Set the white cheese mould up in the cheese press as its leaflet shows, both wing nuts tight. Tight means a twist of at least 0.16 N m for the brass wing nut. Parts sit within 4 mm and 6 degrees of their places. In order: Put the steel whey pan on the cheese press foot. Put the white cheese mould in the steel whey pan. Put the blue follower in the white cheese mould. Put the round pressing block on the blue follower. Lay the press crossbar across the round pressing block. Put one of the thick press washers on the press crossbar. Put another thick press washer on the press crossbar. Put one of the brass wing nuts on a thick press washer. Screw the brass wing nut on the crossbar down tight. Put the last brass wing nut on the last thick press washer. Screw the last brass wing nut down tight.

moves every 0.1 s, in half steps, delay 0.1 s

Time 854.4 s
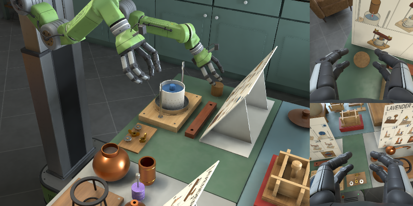C534 R495634485552577462441501420042t518471647i518529647m482529646r482471647e411628548 L572696591562576484476499403061t519539647i518461647m482462647r482539647e464636634

hold
hold
L500508500500504500500
L500518500502508499500
L501530502502512499500
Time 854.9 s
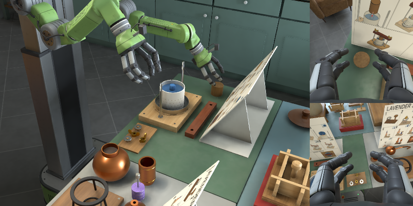C534 R495634485552577462441501420042t518471647i518529647m482529646r482471647e411628548 L572698590562577483474500403061t519539647i518461647m482462647r482539647e465637634

L501540502500516500500
L500540500499514498500
L500534500499510498500
L498526501
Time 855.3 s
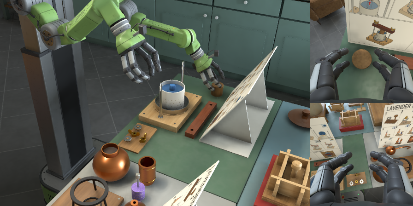C534 R495634485552577462441501420042t518471647i518529647m482529646r482471647e411628548 L572706590561576478465501406061t519539647i518461647m482461647r482539647e466638634

L498518501
L498510501
L498500501500500500500
hold
